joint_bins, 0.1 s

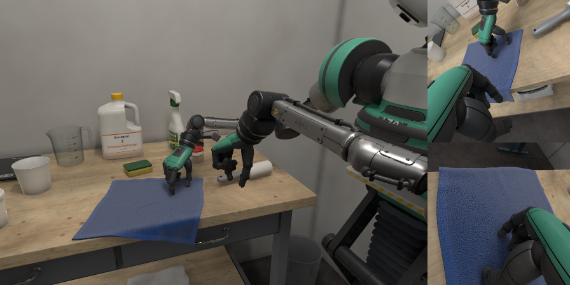R joints 7 48 5 87 72 -69 -43, 467 -416 16, -1 1 -100, 82 57 0, 34, tips 16 15 124, 15 83 125, 6 44 75, -10 40 66, -21 39 60. L joints 81 17 -83 102 71 -60 17, 384 -147 163, 0 1 -100, -34 94 1, 14, tips 15 -26 124, 15 -67 125, 6 -44 74, -10 -40 66, -21 -39 60. Torso joints 359. Camera 624 416 469, -30 -90 -33, -95 32 -1

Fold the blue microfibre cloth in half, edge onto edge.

129 130 130 120 137 122 113 25 128 130 128 128 127 128 128 128 128 128 128 128 128 128 128 128 128 128 128 128 128 128 37 128 128 128 128 128 128 128 128 128 128 128 128 128 128 128 128
